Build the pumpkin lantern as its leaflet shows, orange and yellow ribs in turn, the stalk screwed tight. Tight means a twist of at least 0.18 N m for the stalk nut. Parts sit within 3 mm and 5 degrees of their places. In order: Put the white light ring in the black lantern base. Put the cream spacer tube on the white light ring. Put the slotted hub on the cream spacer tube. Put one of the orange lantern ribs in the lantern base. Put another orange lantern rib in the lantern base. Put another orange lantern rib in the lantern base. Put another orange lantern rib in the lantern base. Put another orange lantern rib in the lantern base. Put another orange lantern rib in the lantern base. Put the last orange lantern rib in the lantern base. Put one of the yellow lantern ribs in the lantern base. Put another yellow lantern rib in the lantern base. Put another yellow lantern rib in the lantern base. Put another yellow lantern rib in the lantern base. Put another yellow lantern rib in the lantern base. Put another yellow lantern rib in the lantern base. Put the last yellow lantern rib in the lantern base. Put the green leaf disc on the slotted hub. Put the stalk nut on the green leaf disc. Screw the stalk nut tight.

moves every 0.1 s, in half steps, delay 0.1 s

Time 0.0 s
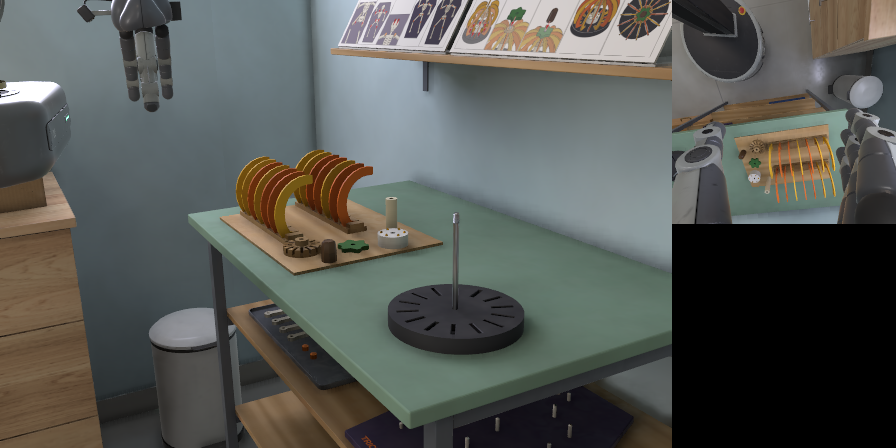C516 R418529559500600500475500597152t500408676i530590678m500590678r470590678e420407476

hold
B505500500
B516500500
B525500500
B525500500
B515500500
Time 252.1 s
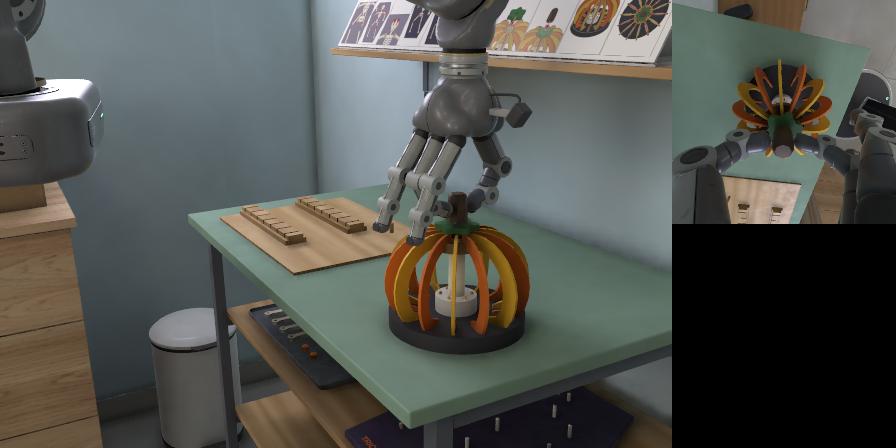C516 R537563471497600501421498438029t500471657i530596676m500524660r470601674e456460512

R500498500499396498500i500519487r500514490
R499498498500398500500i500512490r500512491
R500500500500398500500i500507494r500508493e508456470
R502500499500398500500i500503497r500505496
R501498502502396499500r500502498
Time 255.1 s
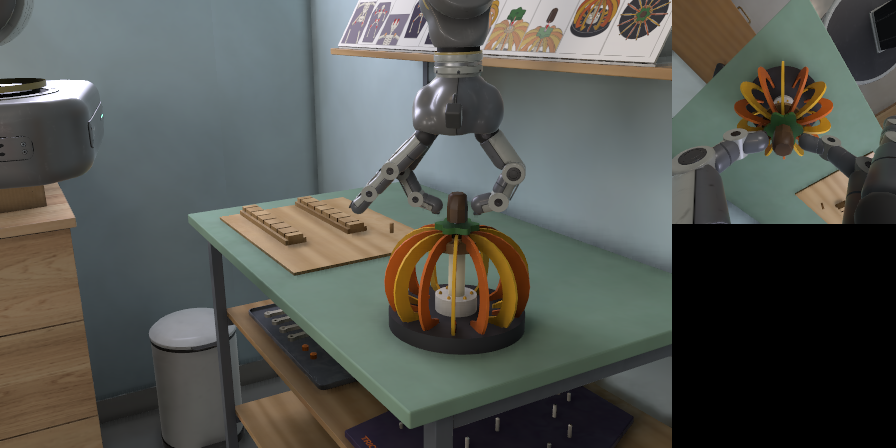C516 R537562471500600500404500527036t500469657i530625657m500528660r470625657e472420453

Rt500505501m500495500
hold
Rt500505500m500495500
Rm500495500
Rt500503500m500495500
Rt500498500m500495500
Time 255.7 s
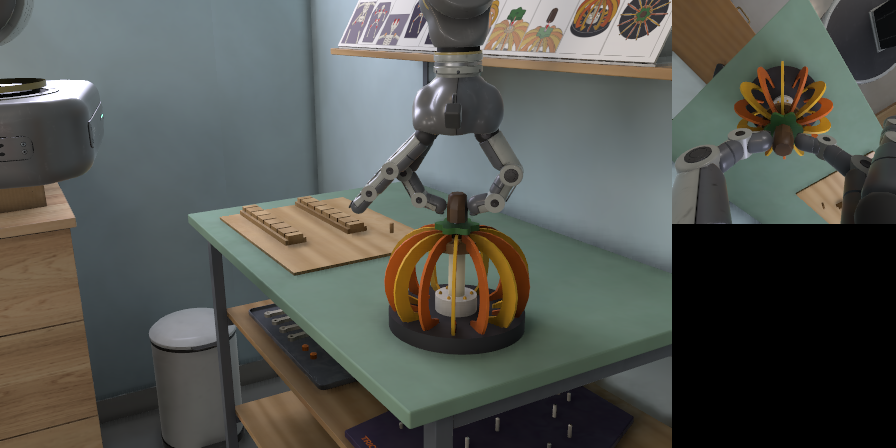C516 R537562471500600500404500527025t500474658i530625657m500522660r470625657e472420454

Rt500501498i500499501m500495497r500499501
R500500500500506500500t500508495i500495504m500486492r500494505
R500500500501536502500t500514493i500493506m500478487r500493506
R500498500501570502500t500515492i500493506m500477486r500492506
R500498500500594500500t500516493i500492506m500476486r500492506
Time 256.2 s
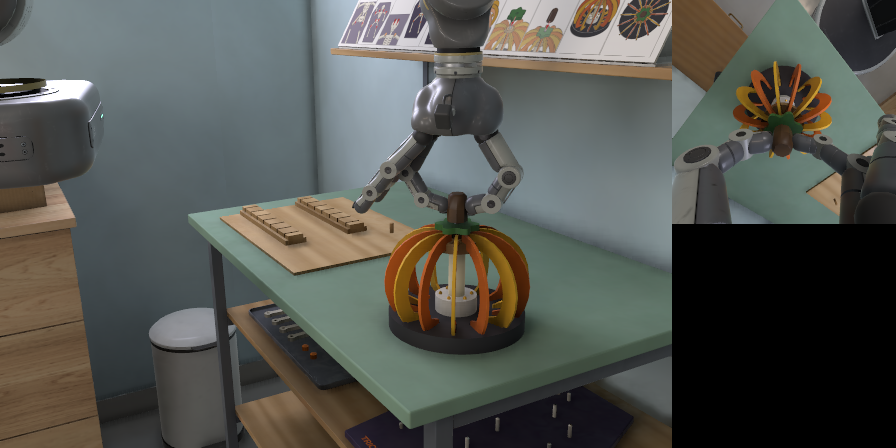C516 R537563471499600500415499553020t500475657i530619662m500519659r470618662e472421456

R500498500500604500500i500492506r500492506
R500498500500608500500i500492506m500475486r500492505
R500498500500608500500i500492505r500492505e486506546
R500498500500608500500i500493504r500492505
R500498500498608501500r500492505
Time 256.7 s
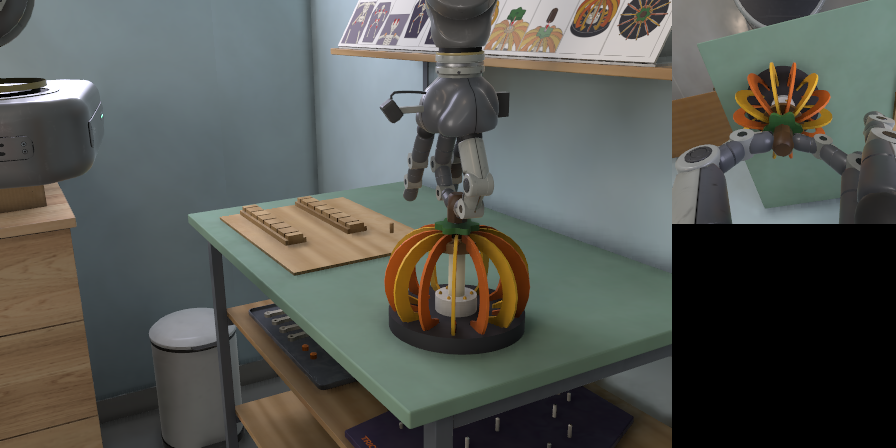C516 R537562472500600501491499600019t500476657i530607671m500519660r470607670e470422464

R499500498498606501500i500494503m500475485r500492505
R499500498499606498500i500494503r500494503
R499500498500608500500i500494503e483516549
R499500498498608501500i500495502
R499500498498606501500i500496502r500498501
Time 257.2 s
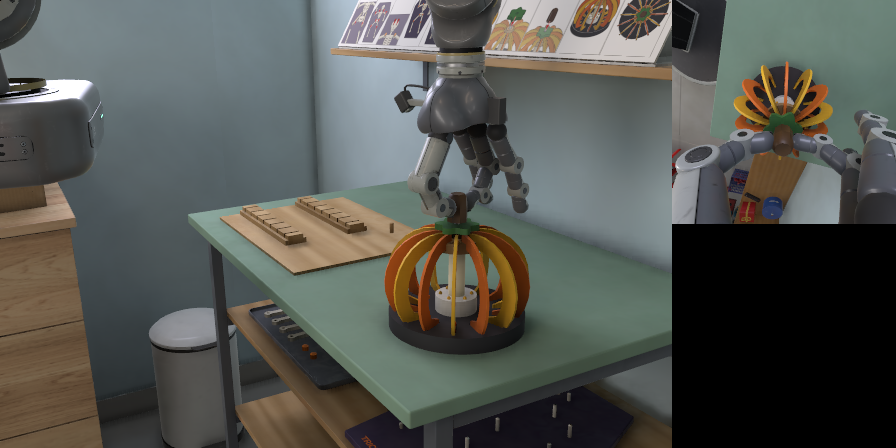C516 R538562471500600501582500558019t500476657i530599675m500519660r470597675e466425476

R499500498498606501500
R499500498498608501500
R497500500500608500500e484530550
R497500500500608500500
R497500500498608501500
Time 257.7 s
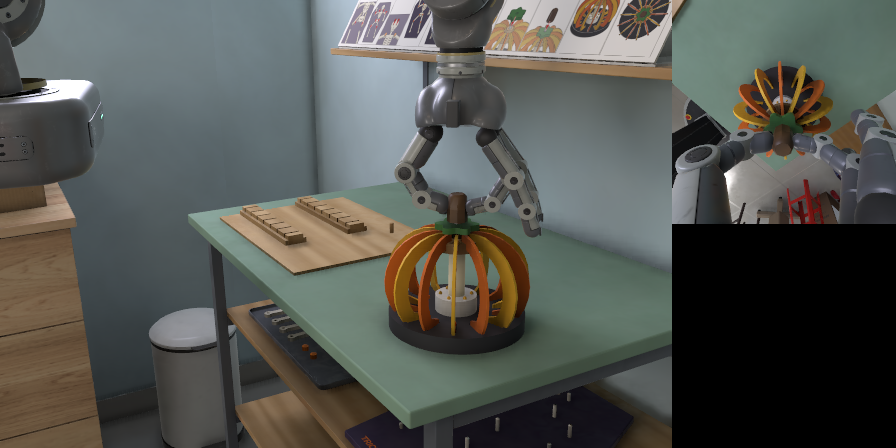C516 R538563471500600501586500450019t500476657i530596676m500519660r470596676e461434492

R497500500498606501500
R497500500500606500500e486542546
R497500500500608500500
R497500500500608500500
R497500500500606500500e488550538
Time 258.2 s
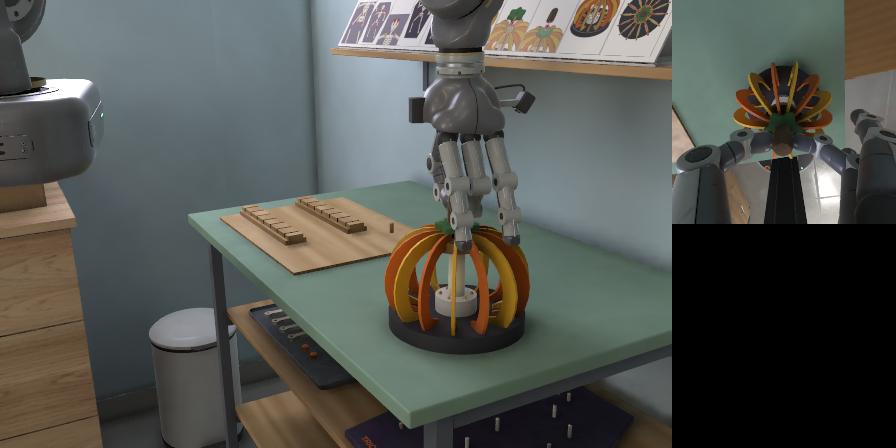C516 R537563471500600500511500401019t500476657i530596676m500519660r470596676e458443502

R497500500501606502500
R498500501500606500500
R498500501500602500500
R498500501500584500500e491546526
R498500501500564500500
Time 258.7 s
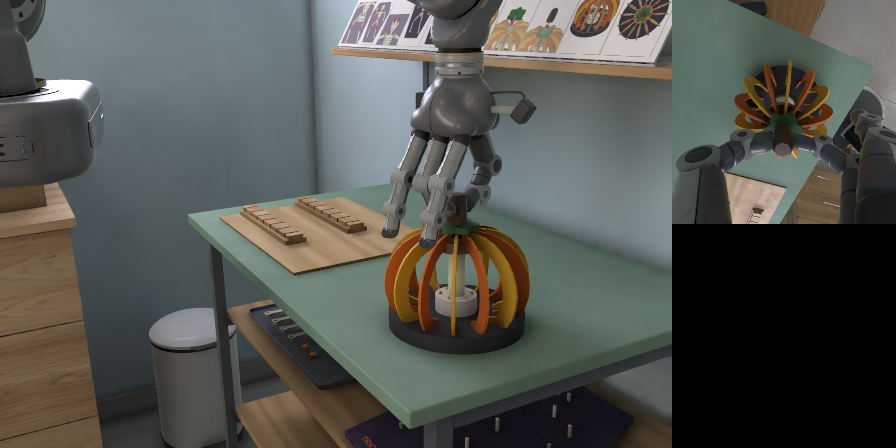C516 R537563471500600500418500442019t500476657i530596676m500519660r470596676e455459513

R498500501500534500500
R500500500500510500500
hold
hold
Rt500511495i500499500m500480489r500499500
Rt500504498m500492497r500499500
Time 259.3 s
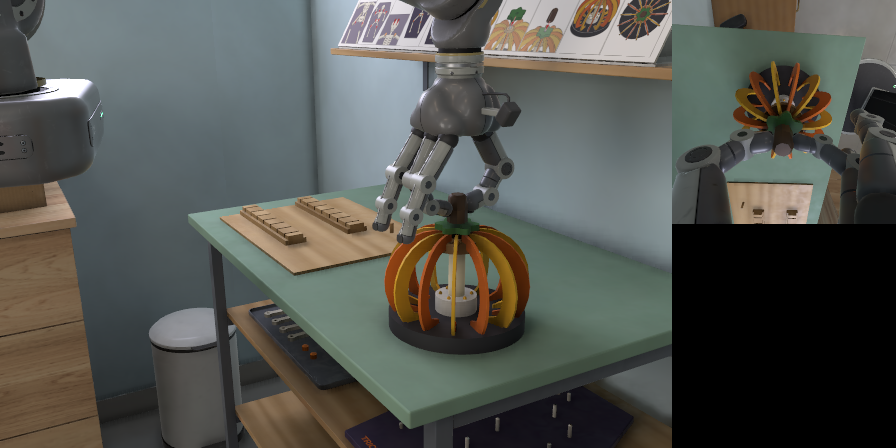C516 R537563471499600500410499456020t500476657i530595676m500519660r470595676e454461514

Rt500499500i500501500m500501500r500501500
R498500501500494500500t500498500i500501500m500502500r500501500
R500500500500466500500t500497500m500503500
R500500500500436500500t500496500m500503500
R500500497500414500500t500493501i500514492m500507500r500514492
R500500497500402500500t500496500i500517490r500521487e509454471
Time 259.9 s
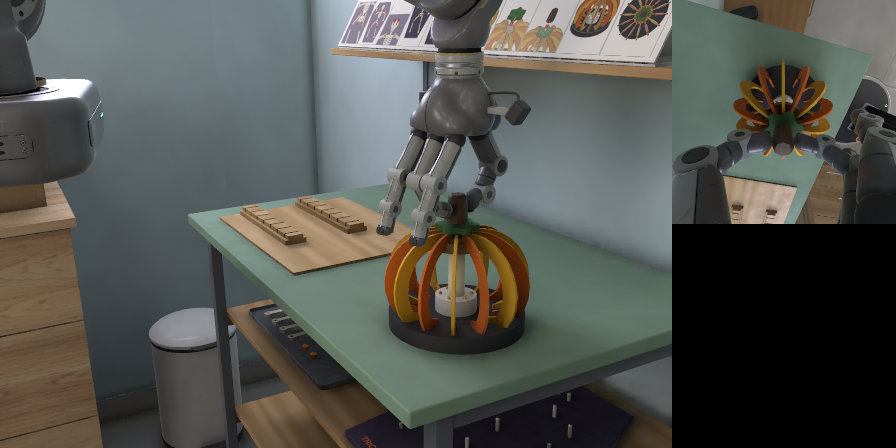C516 R537563471499600500425499434027t500473657i530596676m500523660r470596676e455457512

R502498499500398500500t500498500i500516490r500520487
R500498500500398500500i500516489m500501500r500515489
R500498500502398499500i500512490r500509492e512454465
R502500499502398499500t500501500i500508493r500506495
R500500500500398500500i500504496
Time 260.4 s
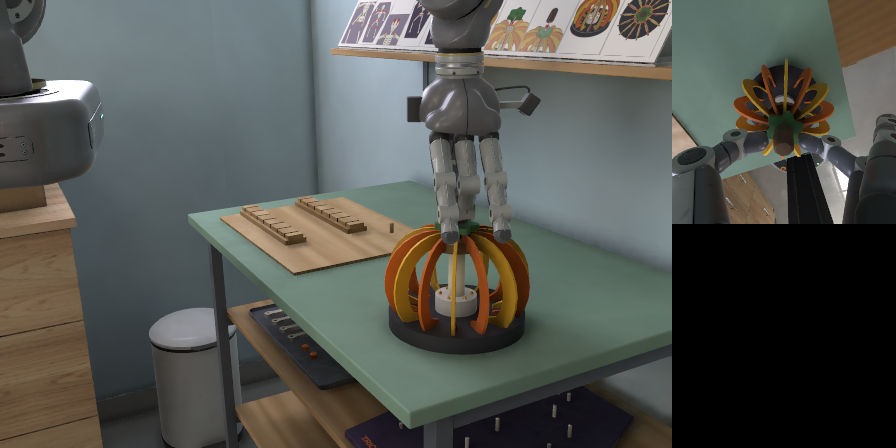C516 R537563471500600500512500401036t500469657i530621660m500528660r470621660e458444503

R500498500500398500500i500503497
R500498500500398500500i500503497
R500500500500398500500e513468459
R501500502500398500500i500503497
R501498502500398500500i500503497
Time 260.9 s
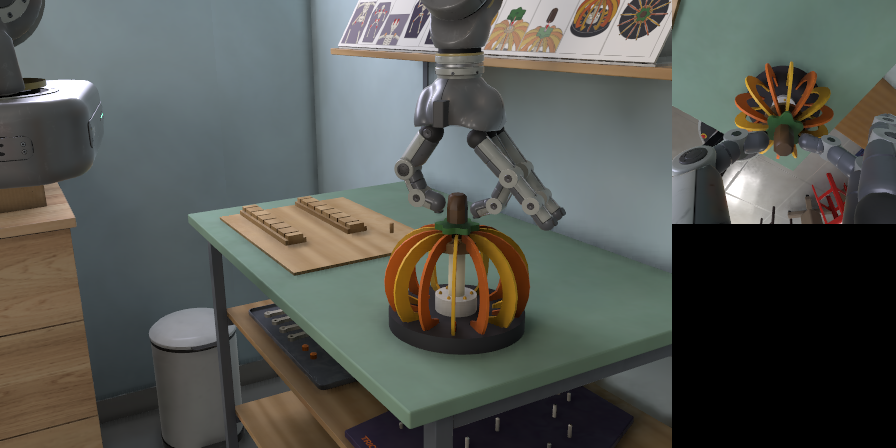C516 R537563471500600500590500456035t500470657i530618663m500528660r470624657e462433491

R500498500500398500500i500503497
R500500500500398500500e513480459
R500500500501398502500i500505496
R498500501501398502500i500506495
R500498500500400500500
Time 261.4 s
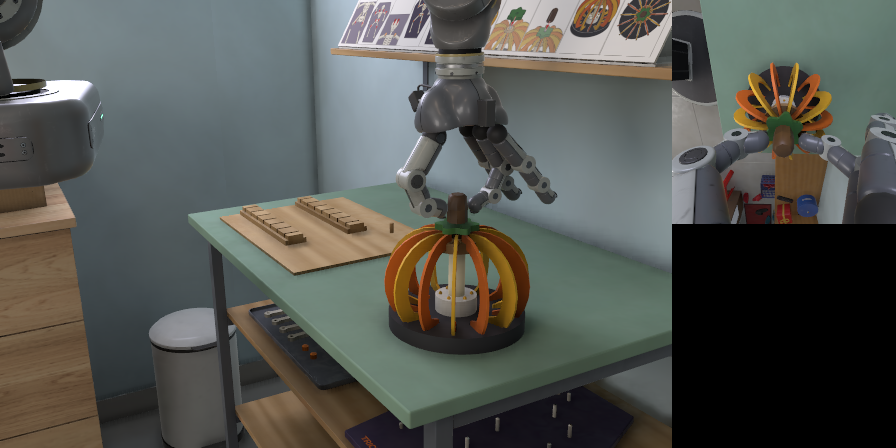C516 R537563471500600500586500551035t500470657i530616665m500528660r470624657e465426478

R500498500500400500500i500505496e510486466
R498500501500398500500i500505496
R500500500500398500500i500505496
R499500498502400499500i500504496
R499500498502398499500
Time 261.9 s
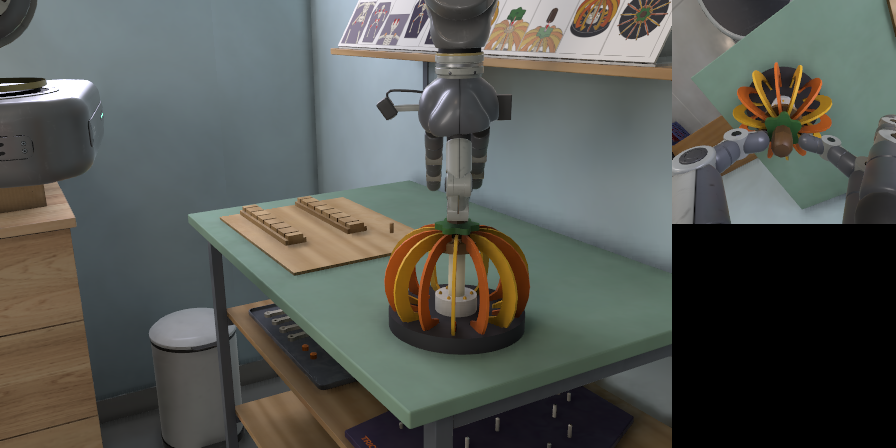C516 R537563472499600500504500600035t500470657i530622659m500528660r470624657e469422467

R499500498500398500500i500503497e510494466
R500500500500400500500i500503497
R498500501500406500500
R499500498500414500500
R499500498500434500500
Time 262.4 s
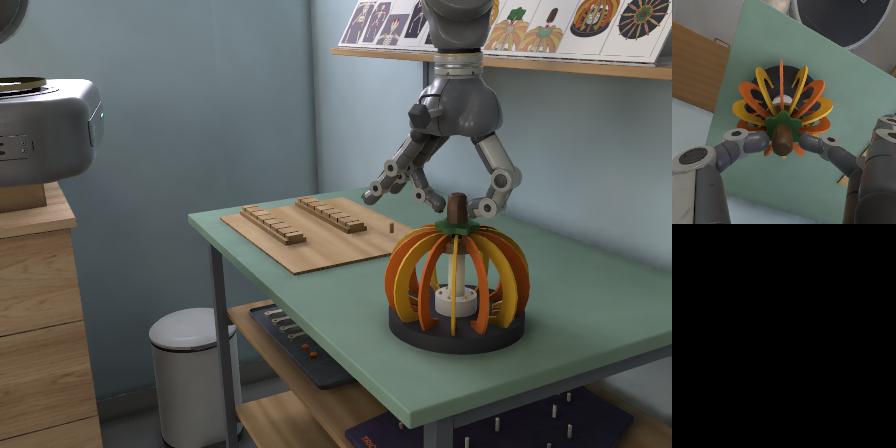C516 R537563471500600500415500553035t500470657i530621661m500528660r470624657e472420455

R500500500500456500500i500503497
R500500500501478502500
hold
Ri500503497
hold
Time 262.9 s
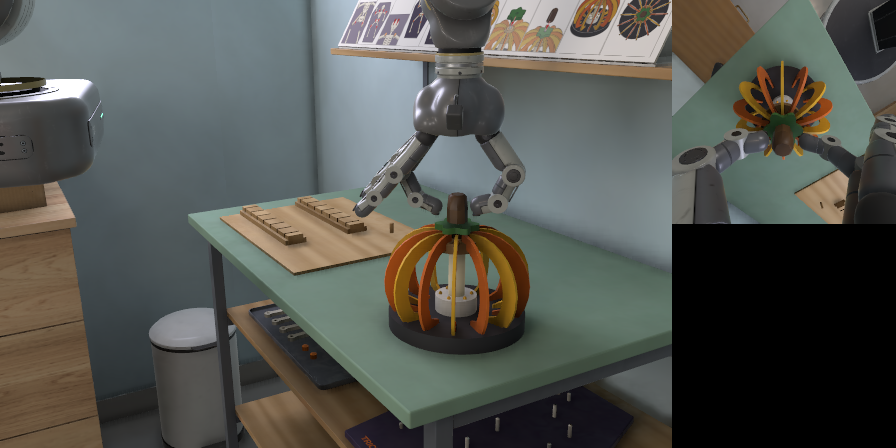C516 R537563471499600500404499527035t500470657i530619662m500528660r470624657e473421452

Ri500503497
Ri500503497
Rt500504501i500507494m500495500
hold
R500500500500502500500t500504500m500495499
Rt500504500m500494500
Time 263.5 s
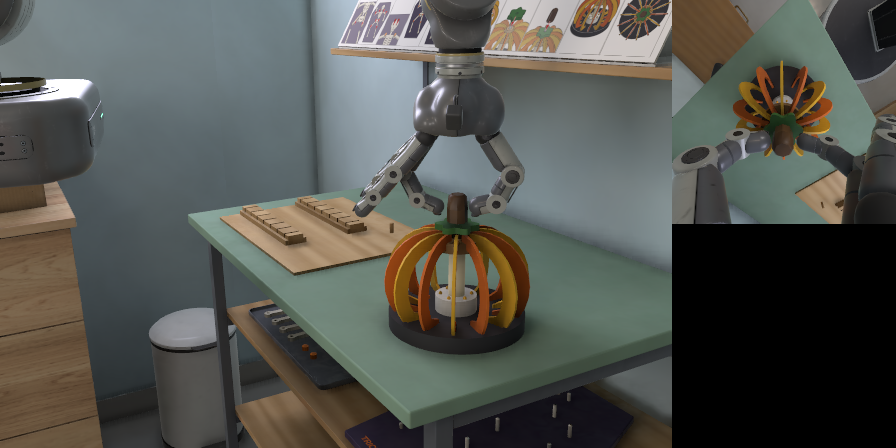C516 R537563471499600500404499527029t500472658i530621660m500525660r470624657e473421452

Rm500495500
Rt500498500m500495500
Rt500504497i500499501m500491495r500498502
Rt500510494i500495504m500483490r500494505
R500500500499504498500t500516491i500492507m500476485r500493506
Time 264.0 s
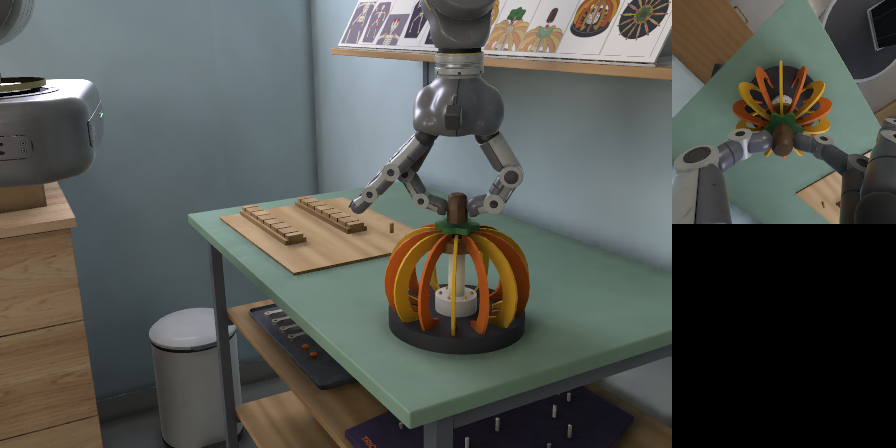C516 R537563471499600500404499528022t500474658i530624658m500519660r470623658e473421452

R500498500499534498500t500515492i500492506m500477486r500492506e491498521
R500496500499570498500t500516492i500492506m500476486r500492506
R501496502500594500500i500492506r500492506
R500498500500604500500i500492505r500492505
R500498500499606498500t500516492i500492505m500475486r500492505e485504545
